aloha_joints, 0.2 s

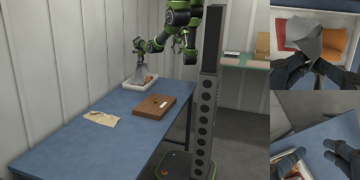R joints 64 -3 136 28 -102 147, 278 -510 1128, -1 0 -100, -95 30 1, 30, tips 0 -24 146, 12 23 147, -12 23 147. L joints -43 45 47 31 -65 127, 546 -288 1037, 0 0 -100, 1 -100 0, 0, tips 0 6 143, 12 -6 145, -12 -6 145. Torso joints 783. Base. Camera -344 1757 1690, 39 -84 -38, -91 -42 -1
[-0.755, 0.789, 0.815, 0.539, -1.136, 2.225, 0.00, 0.000, 0.006, 0.143, 0.012, -0.006, 0.145, -0.012, -0.006, 0.145, 1.115, -0.048, 2.365, 0.489, -1.775, 2.563, 0.24, 0.000, -0.024, 0.146, 0.012, 0.023, 0.147, -0.012, 0.023, 0.147, 0.783, 0.000, 0.000, 0.000]

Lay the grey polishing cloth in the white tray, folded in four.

[-0.759, 0.819, 0.718, 0.556, -1.076, 2.189, 0.00, 0.000, -0.009, 0.135, 0.012, 0.006, 0.140, -0.012, 0.007, 0.139, 1.115, -0.048, 2.365, 0.489, -1.775, 2.563, 0.24, 0.000, -0.024, 0.146, 0.012, 0.023, 0.147, -0.012, 0.023, 0.147, 0.783, 0.000, 0.000, 0.000]
